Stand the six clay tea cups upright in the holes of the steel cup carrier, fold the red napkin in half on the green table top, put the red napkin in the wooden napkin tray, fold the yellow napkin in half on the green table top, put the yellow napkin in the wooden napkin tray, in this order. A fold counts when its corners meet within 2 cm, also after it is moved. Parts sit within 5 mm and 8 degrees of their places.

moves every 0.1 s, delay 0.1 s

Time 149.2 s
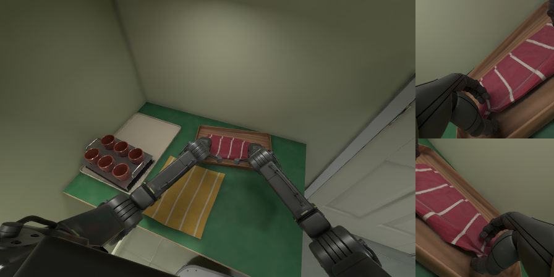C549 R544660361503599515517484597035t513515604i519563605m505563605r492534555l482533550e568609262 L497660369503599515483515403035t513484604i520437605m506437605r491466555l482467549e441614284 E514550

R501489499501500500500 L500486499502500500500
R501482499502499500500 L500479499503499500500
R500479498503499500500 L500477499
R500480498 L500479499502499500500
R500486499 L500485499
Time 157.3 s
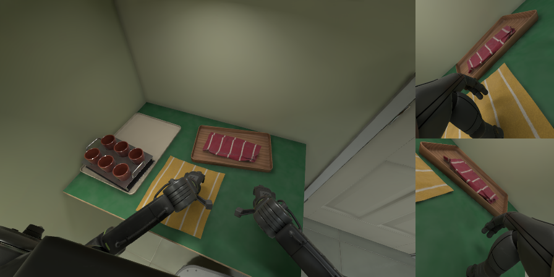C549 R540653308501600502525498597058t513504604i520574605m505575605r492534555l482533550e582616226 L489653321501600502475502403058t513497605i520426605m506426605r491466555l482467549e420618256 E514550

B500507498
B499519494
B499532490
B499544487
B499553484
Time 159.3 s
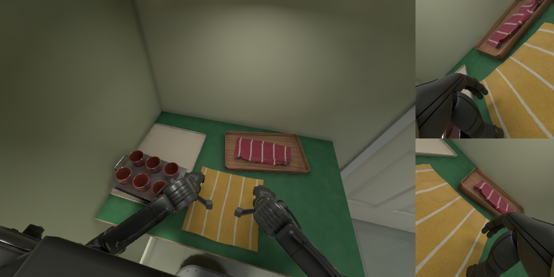C549 R540653308501600502525498597058t513504604i520574605m505575605r492534555l482533550e582616226 L489653321501600502475502403058t513497605i520426605m506426605r491466555l482467549e420618256 E514550

hold
hold
hold
R501503501 L500504502
R503508503500501500500 L501509504
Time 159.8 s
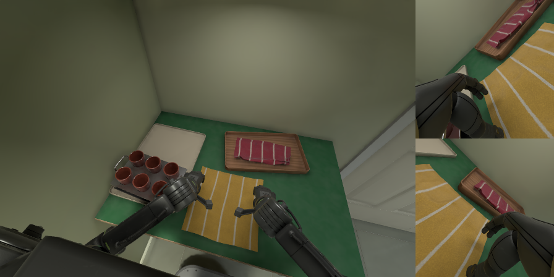C549 R540653308501600502525498597058t513504604i520574605m505575605r492534555l482533550e582616226 L489653322501600502475502403058t513497605i520426605m506426605r491466555l482467549e420618256 E514550

R504516505 L502516507500501500500
R504522505 L503522507
R503523504500501500500 L502522505
R502519501 L501519502
R501512500 L500512500
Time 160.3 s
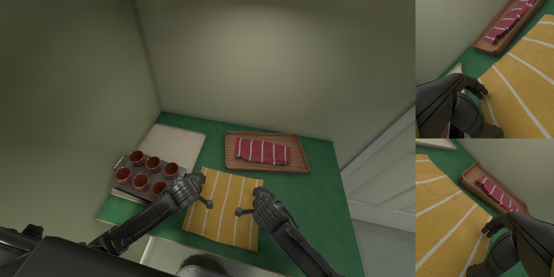C549 R541661310501600501526498597058t513504604i520574605m505575605r492534555l482533550e581617226 L490661324500600502474502403058t513497605i520426605m506426605r491466555l482467549e422619256 E514550

hold
R500502499
hold
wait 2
R500501499 L500501500
R500502499 L500502500
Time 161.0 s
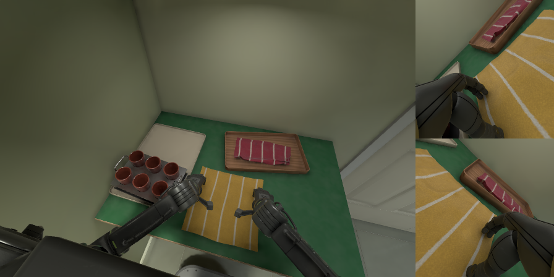C549 R541662310501600502526498597058t513504604i520574605m505575605r492534555l482533550e580617226 L490662324501600502474502403058t513497605i520426605m506426605r491466555l482467549e422619256 E514550

R500503499 L500503499
R500503499 L500504499
R500504499 L499504499
Lt500499499
R500503499
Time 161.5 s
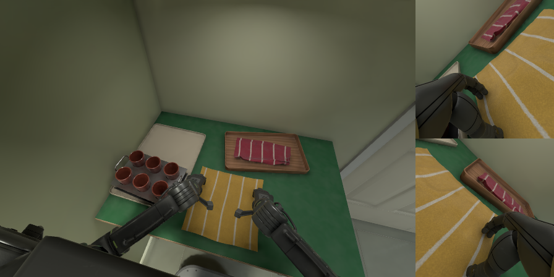C549 R542663311501600501526498597058t512504604i520574605m505575605r492534555l482533550e580617226 L490663325501600502474502403058t513496605i520426605m506426605r491466555l482467549e422619257 E514550

L499503499
R500502499 Lt500499500
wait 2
Rt500504500i500497500m500497500 Lt500494501i500503500m499503501
Rt500506500i500495500m500495500 Lt500493501i500505500m500505500
hold
R500503500t500506500i500495500m500495500 Lt500494500i500505500m500505500
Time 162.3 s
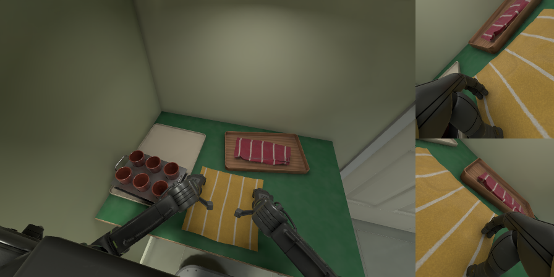C549 R541663311501600501526499597054t512505604i520571605m505572605r492534555l482533550e580617226 L490663325501600502474502403055t513496604i520429605m506427605r491466555l482467549e422619257 E514550

Rt500506500i500495500m500495500 L500502500i500505500m500505500
Ri500495500m500495500 Li500505500m500505500
R500502500t500502500i500495500m500495500 L500503501t500494500i500505500
Ri500495500m500495500 Li500505500m500505500
Ri500495500m500495500 Lt500498500i500505500m500505500
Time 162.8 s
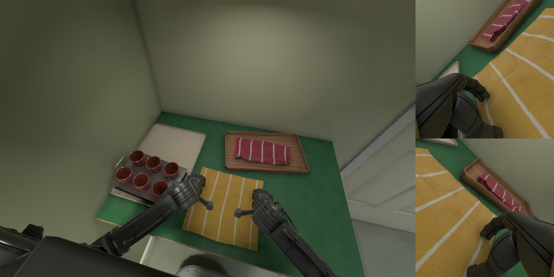C549 R542663311501600501526498597050t512504604i520565605m505568605r492534555l482533550e580617226 L490663325501600502474502403049t513496604i520436605m506432605r491466555l482467549e422619257 E514550

Ri500495500m500495500 Li500505500
R500503499i500495500m500495500 L499502499t500498500i500505500m500505500
Ri500494500m500495500 Li500506500m500505500
Rm500495500 Li500506500m500505500
Ri500498499m500495500 L499503498i500507500m499506500
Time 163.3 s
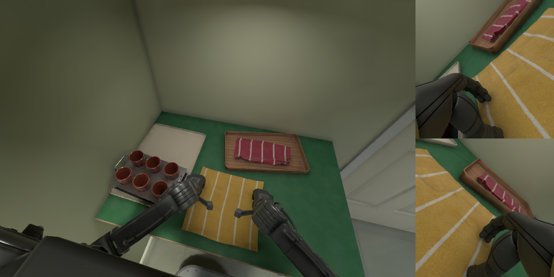C549 R542663311501600502526498596046t512504604i520563606m505562605r492534555l482533550e580617226 L490663325501600502474502403045t513496604i520442606m506435606r491466555l482467549e422619257 E514550

R500502498m500495500 Li500504499m499506499
Rm500495500 L500503498i500503499m500506500
Rt501503501m500499500 Lm500505500
R500503498t501508500i500498500m500497499l500500499 Lm500505500
Rt501513500i500496500m500495499r500500498l500500498 Lm500505500
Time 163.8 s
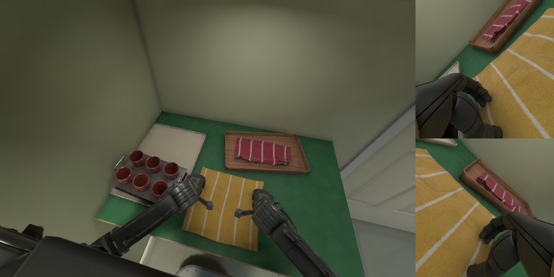C549 R542663311501600502526498597042t512506604i520561605m505560605r492534555l482533550e580617226 L490663325501600502474502403039t512495604i520444606m505443605r491466555l482467549e422619257 E514550

Rt501514499i500495499m500494498l501500498
R500502500i500496499r500500497l501500498 Lt500493500i499503499m500503499
Rt501514499i500496499m500496499l501500498 Lt501488500i499505499m500505498r500500498l500500499
Ri500497500r500500498l500500498 Lt501486500i499506499m500507498l500500498
R500500500500500500500t501501500i500502501m500501501r500500503l500500503 L500500500t501486499r500500497
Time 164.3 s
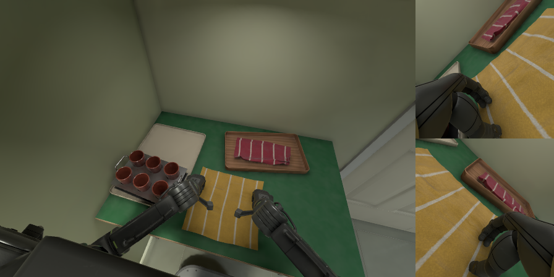C549 R541663311501600501526499597028t512513604i520554604m505552603r492534552l483533547e580617227 L490663325501600502474502403030t512491604i519449604m505448604r491466554l482467548e422619257 E514550

Ri500499502m500498502 Lt501487499i500504499m500504499l501500498
Ri500498501l500500503 Lt501488498i500504499m500504499r500500498l501499498
Ri500496500m500496500 Lt501491499i500505500m500504500r500500498
Ri500494500m500495500 Lm500504500r500500498l500500498
Rm500495500 Lt500495500i500504500m500504500r500500498l500500498
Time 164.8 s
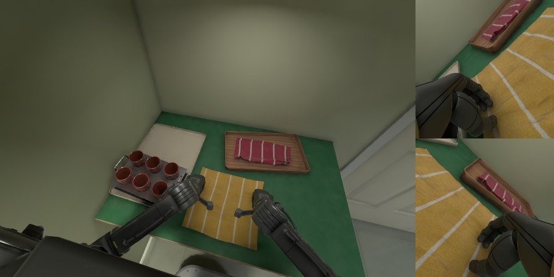C549 R541663310501600501526499597027t513512604i520553606m505549605r492534555l482533550e580617226 L490663324501600502474502403010t513477603i519455604m505454604r491466551l482466546e422619256 E514550

Ri500494499m500495500 Lt500495499i499504499m500505499r500500498
Ri500492499m500495500 Lt500495499i499505499m500505499r500499498l500499498
Ri500493499m500495500 L500501500t500495499i499504500r500499498
R500502499i500494500m500495500 L500502500i500504500m499503500
Ri499493499m500495500 L500503499t500497500r500499499
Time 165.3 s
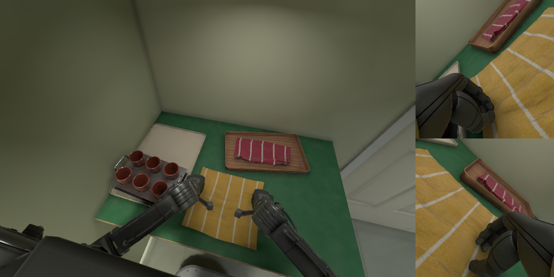C549 R541663310501600501526499597020t513512604i521546606m505542606r492534555l482533550e580617226 L490663324501600502474502403000t513471602i518461604m505460603r492465548l482465543e422619256 E514550

Ri499493499m500495500 L500503499t500496499i500503499m500503500
R499503498i499493498m500499499 L500504499i499503499m500503500r500499499
Rt500509500i499498499m499496498 Lt500496499r500499499
Rt500514499i499497499m499493497r500500498l500500498 Li499503499
Rt500515498i499498499m499492497 L499503500t501495499m500502499
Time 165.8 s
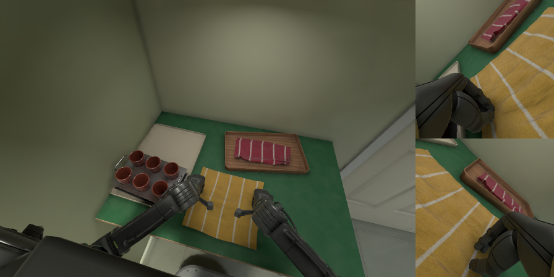C549 R541663311501600501526498597011t513515604i519537604m505541606r492534555l482533550e580617226 L490664325501600502474502403000t513470602i518463604m505463603r492464547l482465543e422619257 E514550

Rt501512498i500497499m499493497r500500497l501500498
Rt501511498l501500498
Ri499498499r500500498 Li499504498
Rt501510498i499498499r500500498l500500498 Lm500502499
Rr500500498l500500498
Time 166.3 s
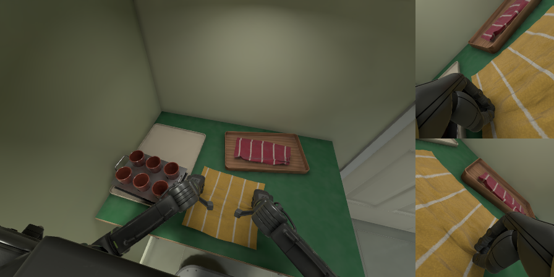C549 R541663311500600501526499597000t512523604i519536603m505536604r492533551l483533546e580617226 L490663325501600502474502403000t513470602i519463604m505464603r492464547l482465543e422619257 E514550

Rr500500498
Rr500500498l500500498 Li499503499m499502500
Rr500501498
Rl500501499
Rl500501499 Lt501494499i499504498m500502499
Rr500501499
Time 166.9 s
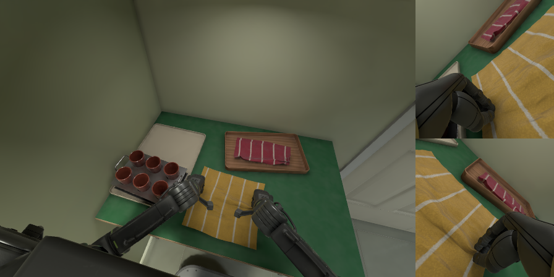C549 R541663311500600501526499597000t512523604i519536603m505536604r492534548l482534544e580617226 L490663325501600502474502403000t513470603i519463604m505464604r492464547l482465543e422619257 E514550

R501500500t502515496i498496498m499494497l500501499 L500500500t501488496i497506497m499505497
R501495500t502516495i498495497m499493496 L500495500t501487496m499505497
R500487500t502516495r499501499 L500487500t501486495m499505497
R500478500t502516495 L500478500i498508496
R500475499i497495498 L500475499
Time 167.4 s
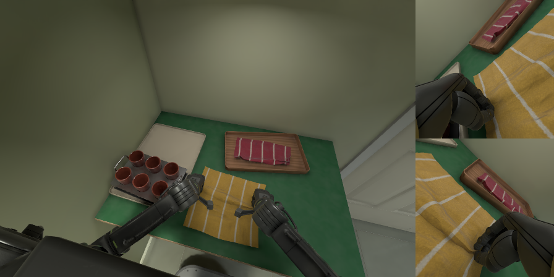C549 R541660310501600501526499597000t512526603i520536603m505535604r491535547l482535543e580617226 L490660324501600502474502403000t513468603i518462604m504466603r492464547l482465543e422619256 E514550

R500477498 L499478498
R500485499r500501500 L499486498
L500492499i497505498m500501498
Li498504498
Lt501490496i498504498m500500498l500499499
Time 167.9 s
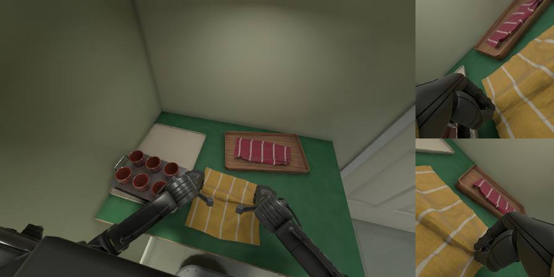C549 R541654310501600501526499597000t512526603i520536603m505535604r491536547l482535543e581617227 L490655324501600502474502403000t513467602i519461604m504464603r492464547l482465543e422619257 E514550

Lt500499500i500501500m500497501r500499498
R500499499 Lt500503501i500498501m500496502r499500500l501500500
R500498499 L500498499i501498501r500501502l501501502
R500497499 L500497499r500501503l501501503
R499496498 L500496499t500499500m501500500r500501503l500501503
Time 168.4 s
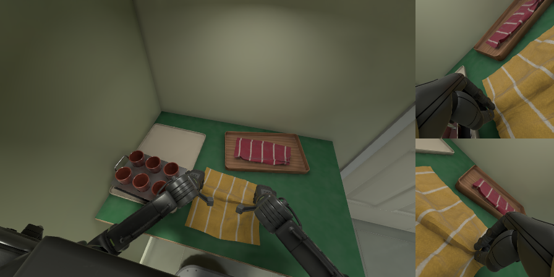C549 R541654310501600501526499597000t512526603i520536603m505535604r491536547l482535543e581617227 L490654324501600502474502403000t513469603i520460605m505460604r492465548l482465544e422619257 E514550

L500496499t501492497i499504498m500504498
R499497498 Lt502486495i497507497m500507496r499500500l500500499
Lt501489496i498506498m499505497r500499498
R500499499 Lt500499500i499501500m499500500
Lt500503501i500499500m499498501
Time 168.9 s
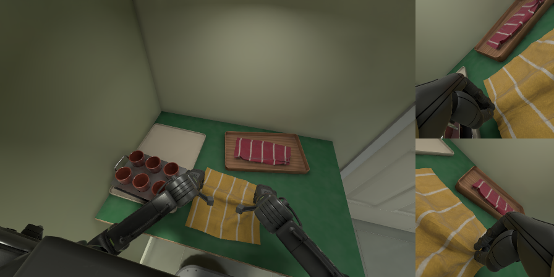C549 R541653310501600501526499597000t512526603i520536603m505535604r491536547l482535543e581617227 L490653324501600502474502403000t513467603i520461604m505462604r491464548l482466544e422618258 E514550

Lr500500501
Lm500499500l500500501
L501501499i501498501m500499500
L503503498500501500500t500507501i502489503m501489502r500501502l500500502
L505508496500502500500t500517501i502475502m501479502r500501503l500500503
L507513495500503500500t500521501i501472501m500472501r500503504l501501504
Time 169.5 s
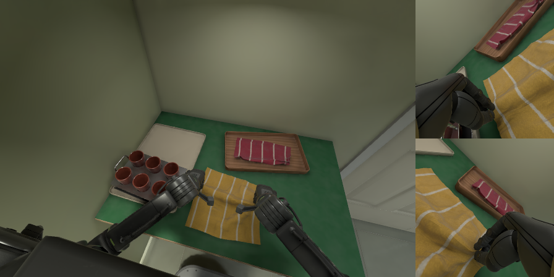C549 R541653310501600501526499597000t512526603i520536603m505535604r491536547l482535543e581617227 L490654324501600502474502403000t512471604i520459605m505458605r491465549l482466545e422619258 E514550

L507517495500503500500i500478498m500479499r500502503
L505516496500503500500i499487498r500501503l501501502
L503513498l500500501
L501508499l500500501
Lr500499501
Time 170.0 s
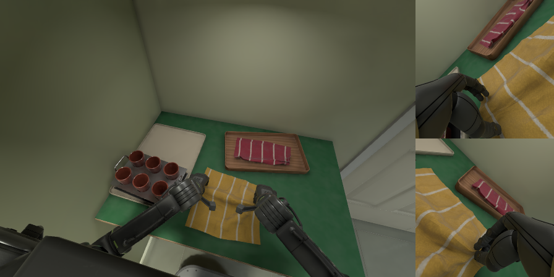C549 R541653310501600501526499597000t512526603i520536603m505535604r491536547l482535543e581617227 L493660323500600501470502405049t512492605i520429605m505430605r492467555l482467549e423619257 E514550

hold
hold
L500504499
L500507499
hold
